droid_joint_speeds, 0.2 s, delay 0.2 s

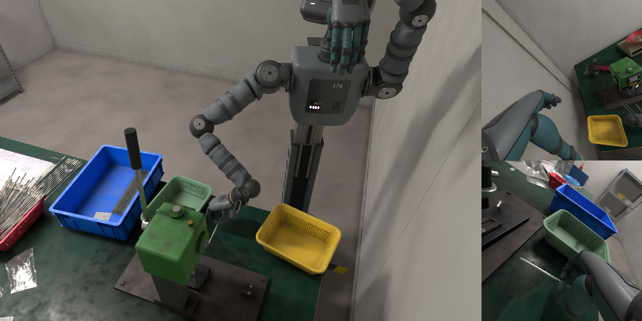R joints 46 55 -87 101 40 -98 164, 336 -339 35, 9 -3 -100, -28 -96 0, 0, tips 18 39 106, 19 53 108, 6 43 65, -9 41 58, -21 40 53. L joints 160 0 -90 56 118 -107 61, 320 -56 671, 0 0 -100, -100 0 0, 96, tips 15 12 123, 21 -106 124, 4 -106 125, -13 -107 122, -28 -104 102. Torso joints 788. Camera 1028 -218 1007, -72 -5 -69, -7 100 0

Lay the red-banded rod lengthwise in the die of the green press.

[0.20, 0.09, -0.02, 0.40, -0.23, -0.23, -0.32, 1.00, 0.000, 0.000, 0.000, 0.000, 0.000, 0.000, 0.000, 0.005, -0.002, -0.002, 0.006, -0.005, 0.000, 0.000, 0.000, 0.00, 0.00, 0.00, 0.00, 0.00, 0.00, 0.00, 0.00, 0.000, 0.000, 0.000, 0.000, 0.000, 0.000, 0.000, 0.000, 0.000, 0.000, 0.000, 0.000, 0.000, 0.000, 0.000, 0.000]
